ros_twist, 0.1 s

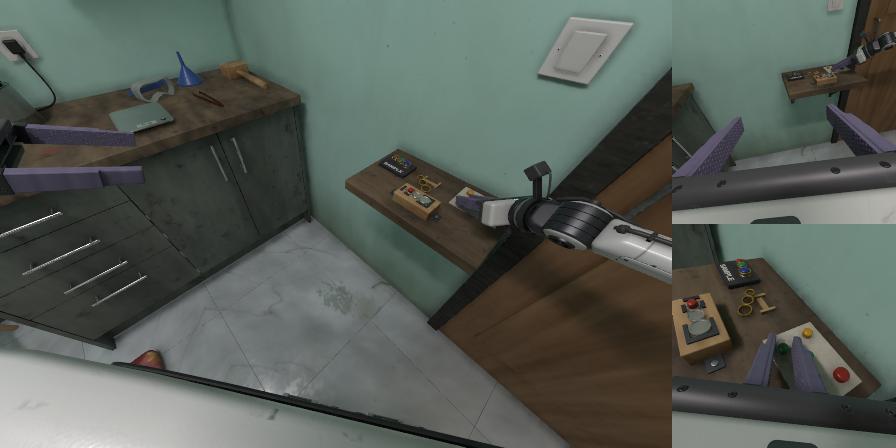R 641 -252 24, 79 25 -56, 30 -95 0, 25. L 403 401 234, 67 -65 -36, -69 -72 4, 128. Camera 146 14 437, 64 12 -76, 18 -98 0

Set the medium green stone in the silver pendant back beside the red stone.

right_twist: {linear: {x: 0.000, y: 0.000, z: 0.000}, angular: {x: 0.00, y: 0.00, z: 0.00}}
right_gripper: {position: 0.013}
left_twist: {linear: {x: 0.000, y: 0.000, z: 0.000}, angular: {x: 0.00, y: 0.00, z: 0.00}}
left_gripper: {position: 0.128}
